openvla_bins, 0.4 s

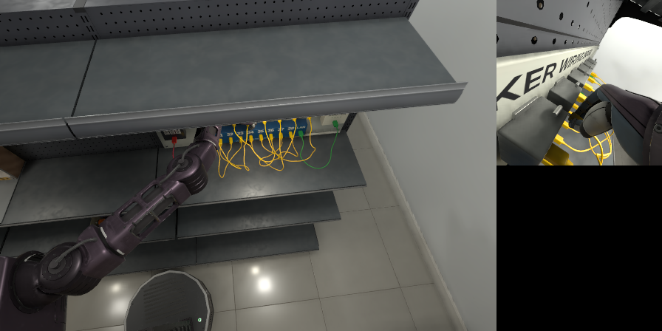R -2 -172 959, 9 24 97, 98 -19 -5, 7, tips 15 31 104, 13 52 105, 3 50 105, -10 43 102, -23 46 92. Base. Camera 2001, -1 -50 -87

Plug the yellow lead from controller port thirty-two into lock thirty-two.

129 125 129 128 128 128 0 128 128 128 128 128 128 128 128 128 128 128 128 128 128 128 128 128 128
